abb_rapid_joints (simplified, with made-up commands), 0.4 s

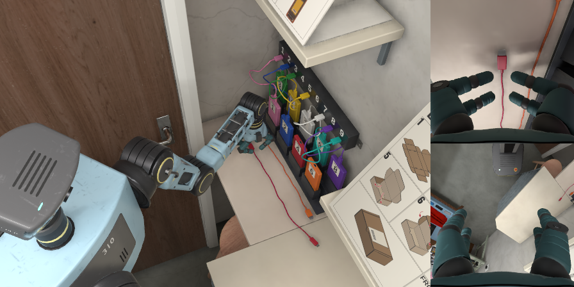R joints 150 29 -103 96 144 -103 -23, 331 -80 565, 0 0 -100, 0 100 0, 112, tips 19 -66 131, 19 66 131, -19 66 131, -19 -66 131. L joints 1 24 83 73 4 -98 148, 124 673 26, 4 -2 -100, 63 78 1, 22, tips 19 19 109, 19 -20 109, -19 -19 109, -19 19 109. Torso joints 850. Base. Camera 502 -124 1240, -34 50 -80, 87 49 -6
T_ROB_R: MoveAbsJ [150.3,29.1,-102.5,95.9,143.8,-103.0,-22.8], v10, fine, tool0;
T_ROB_R: g_MoveTo 111.7;
T_ROB_R: Set_thumb [18.6,-65.8,131.2];
T_ROB_R: Set_index [18.6,65.7,131.2];
T_ROB_R: Set_middle [-18.6,65.7,131.2];
T_ROB_R: Set_ring [-18.6,-65.7,131.2];
T_ROB_L: MoveAbsJ [1.3,23.9,82.8,73.1,4.0,-97.7,148.1], v10, fine, tool0;
T_ROB_L: g_MoveTo 22.5;
T_ROB_L: Set_thumb [18.7,19.1,109.4];
T_ROB_L: Set_index [18.6,-19.6,109.0];
T_ROB_L: Set_middle [-18.6,-18.9,108.9];
T_ROB_L: Set_ring [-18.6,18.6,108.8];
Set_torso [850.0];
Set_base [0.0,0.0,0.0];

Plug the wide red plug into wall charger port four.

T_ROB_R: MoveAbsJ [150.2,28.9,-102.5,95.8,143.8,-103.0,-22.7], v10, fine, tool0;
T_ROB_L: MoveAbsJ [1.6,24.0,82.6,71.9,3.4,-96.6,148.7], v20, fine, tool0;
T_ROB_L: g_MoveTo 22.6;
T_ROB_L: Set_thumb [18.7,19.1,109.5];
T_ROB_L: Set_index [18.6,-19.6,108.9];
T_ROB_L: Set_middle [-18.6,-19.1,109.0];
T_ROB_L: Set_ring [-18.6,18.5,108.7];
Set_base [0.1,0.0,0.0];
